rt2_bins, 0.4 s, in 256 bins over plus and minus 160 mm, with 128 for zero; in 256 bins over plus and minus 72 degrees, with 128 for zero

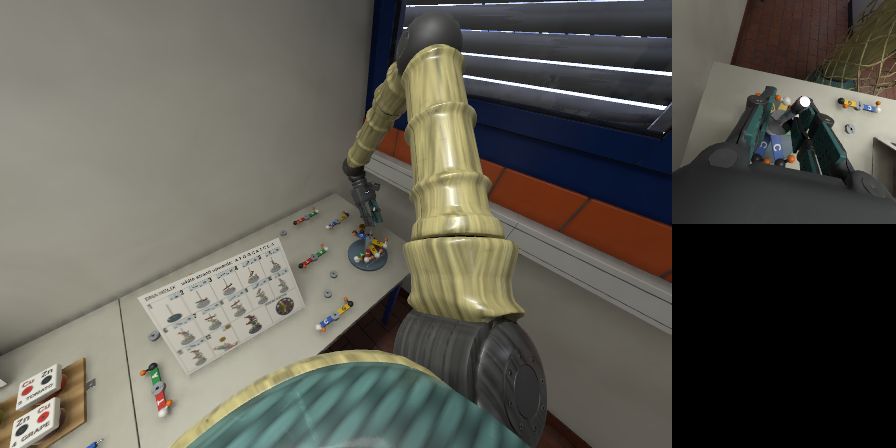R 516 -624 227, -64 9 -77, 13 99 0, 31. Base. Head -42 43. Camera 112 -56 841, 54 -49 -68, -67 -74 0

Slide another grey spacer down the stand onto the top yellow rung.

0 128 127 85 128 128 128 255 128 128 128 128 128
